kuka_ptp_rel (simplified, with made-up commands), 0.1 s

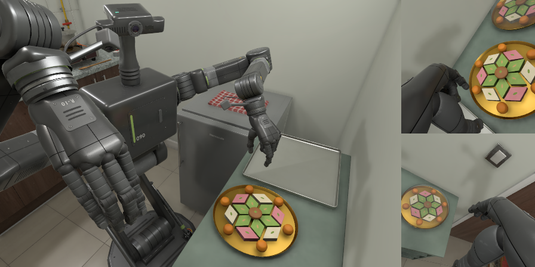R joints 121 55 -59 94 -95 113 -144, 424 -321 398, 0 0 -100, 100 0 0, 96, tips 15 -12 123, 21 106 124, 4 106 125, -13 107 122, -28 104 102. L joints 119 54 -99 125 79 -70 58, 430 153 161, -1 0 -100, -95 30 1, 38, tips 15 -10 124, 15 -83 125, 6 -43 74, -10 -40 66, -21 -39 60. Torso joints 277. Base. Camera 669 -420 655, -53 63 -57, 76 66 2

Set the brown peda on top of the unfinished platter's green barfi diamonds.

END
